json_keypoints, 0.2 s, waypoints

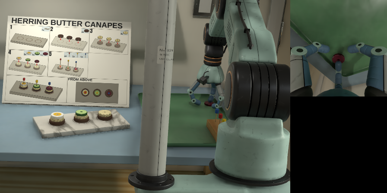R 631 -70 11, 0 0 -100, 86 52 0, 48, tips 0 -32 133, 28 16 133, -28 15 132. Base. Camera -916 326 604, 93 -11 -34, -9 -99 7
{"arm": {"points": [631.8, -69.4, 130.8, 602.4, -87.3, 10.9, 660.4, -52.1, 10.7], "thumb": [0.0, -32.1, 132.5], "index": [27.6, 16.3, 133.0], "middle": [-27.5, 15.5, 132.0]}, "base": [0.0, 0.0, 0.000]}

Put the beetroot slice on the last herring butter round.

{"arm": {"points": [629.5, -63.2, 129.8, 599.7, -81.2, 9.9, 658.3, -45.6, 9.6], "thumb": [0.0, -32.6, 132.8], "index": [27.4, 16.3, 133.0], "middle": [-27.5, 16.5, 133.0]}}
